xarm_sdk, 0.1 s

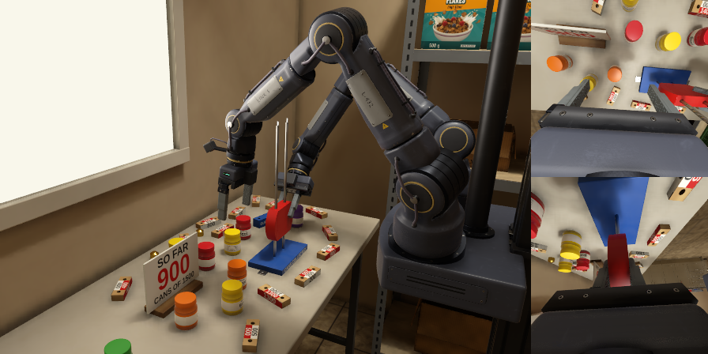R 485 -33 137, 0 67 -74, -100 -1 0, 30. L 523 191 222, 12 0 -99, 0 -100 0, 107. Base. Camera -18 1068 626, 44 -85 -30, -89 -46 1
right.set_servo_cartesian([484.5, -32.8, 136.7, -179.9, 42.3, -89.5])
right.set_gripper_position(231)
left.set_servo_cartesian([522.9, 191.1, 221.7, -179.9, -6.9, -0.1])
left.set_gripper_position(827)
base.move(0.0, 0.0, 0.0)

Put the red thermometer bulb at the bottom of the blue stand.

right.set_servo_cartesian([484.5, -32.9, 106.5, -179.8, 42.4, -89.5])
right.set_gripper_position(153)
left.set_servo_cartesian([522.8, 191.2, 221.7, -179.8, -7.0, -0.1])
